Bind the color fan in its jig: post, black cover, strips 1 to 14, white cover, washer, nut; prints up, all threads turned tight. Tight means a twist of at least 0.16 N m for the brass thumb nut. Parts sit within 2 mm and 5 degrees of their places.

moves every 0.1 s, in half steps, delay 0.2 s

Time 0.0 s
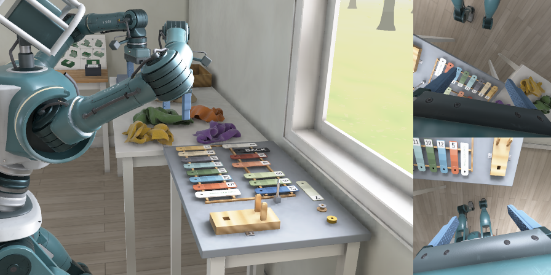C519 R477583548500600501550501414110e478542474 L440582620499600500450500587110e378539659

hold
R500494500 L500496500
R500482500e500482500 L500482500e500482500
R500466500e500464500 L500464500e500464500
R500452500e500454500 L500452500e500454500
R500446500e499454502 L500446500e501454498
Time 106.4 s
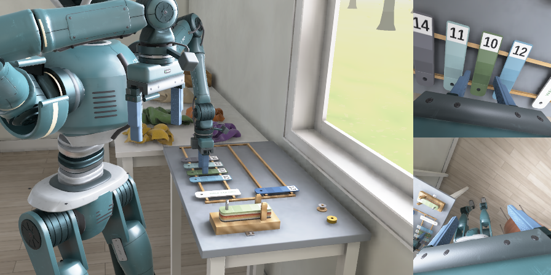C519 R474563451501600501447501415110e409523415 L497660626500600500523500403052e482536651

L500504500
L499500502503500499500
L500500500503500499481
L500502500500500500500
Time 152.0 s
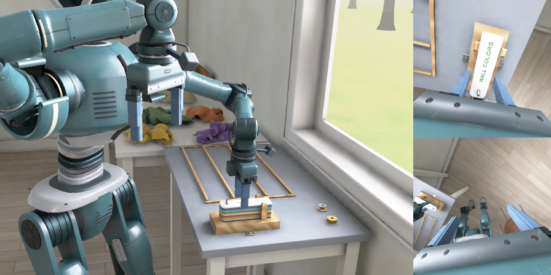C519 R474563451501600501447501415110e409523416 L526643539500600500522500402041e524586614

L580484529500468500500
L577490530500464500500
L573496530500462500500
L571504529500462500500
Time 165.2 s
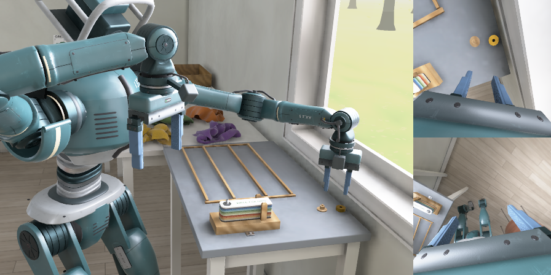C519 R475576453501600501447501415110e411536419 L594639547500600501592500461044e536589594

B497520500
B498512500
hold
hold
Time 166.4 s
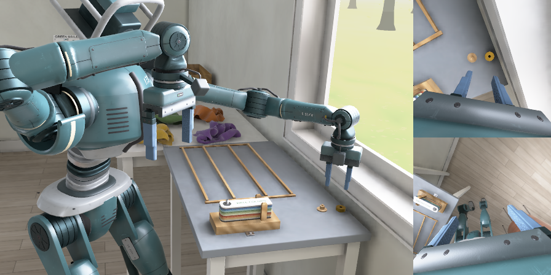C519 R479576462501600501447501415110e414536427 L597641557503600505588500452044e539590604

L496514507515534490500
L498516508514534487500
L500518509512532486500
L502518508512532486500
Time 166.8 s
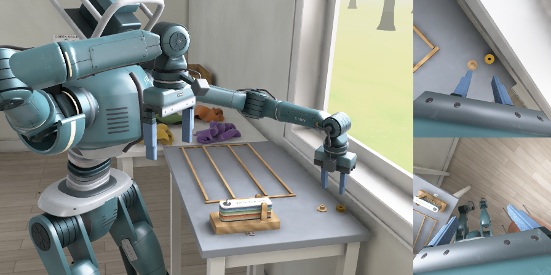C519 R479576462501600501447501415110e414536427 L596645559513598514573500432044e538591607

L505516507511534485500
L508516507509534484500
L509516508509534484500
L510516506509534484500
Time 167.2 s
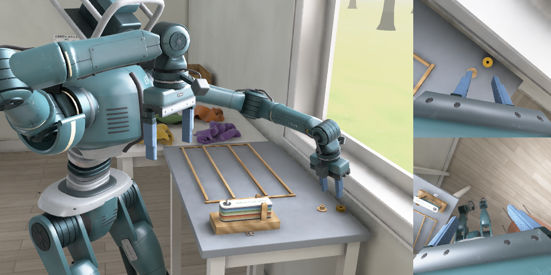C519 R479576462501600501447501415110e414536427 L596649560527595517554500416044e537592612

L512514507508534482500
L513514505505532482500
L515514506505532482500
L516512504504534481500
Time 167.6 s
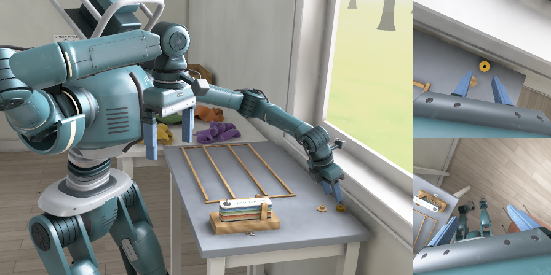C519 R479576462501600501447501415110e414536427 L599652562543589514531500405044e535593617

L516512504503532483500
L513510505501520489500
L510508503500510496500
L506504501499504497500
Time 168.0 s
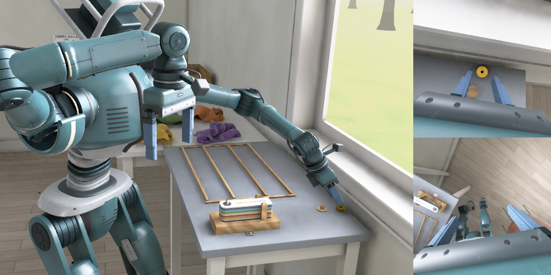C519 R479576462501600501447501415110e414536427 L602655563556583505509500400044e532593622

hold
hold
hold
L509512500
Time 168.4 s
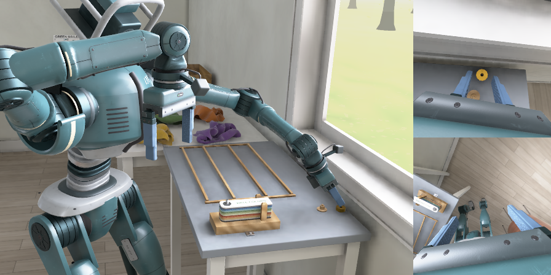C519 R479576462501600501447501415110e414536427 L603655563557582504506500400044e532593623

L518526501
L520532502
L516528500
L509518500
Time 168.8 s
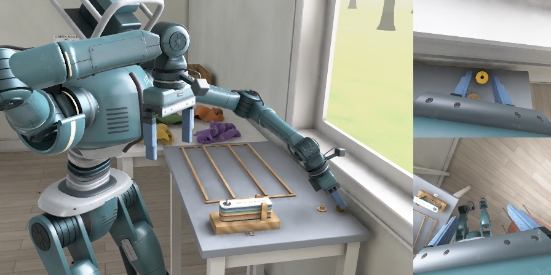C519 R479576462501600501447501415110e414536427 L606660563557582504506500400044e533595621

hold
hold
L500498500500498500476
hold
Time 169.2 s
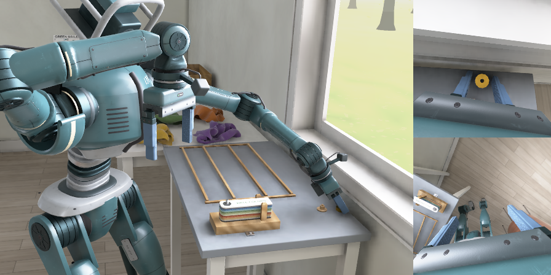C519 R479576462501600501447501415110e414536427 L607662563557582504506500400044e533596619

hold
hold
hold
hold
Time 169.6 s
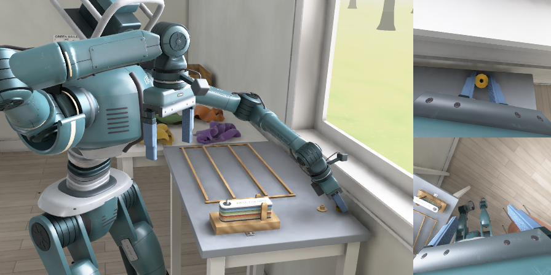C519 R479576462501600501447501415110e414536427 L607662563557582504507500400027e533596619

L500500500500500500492
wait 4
L500482500
L497466496
L477456485
L450460470
L432474457
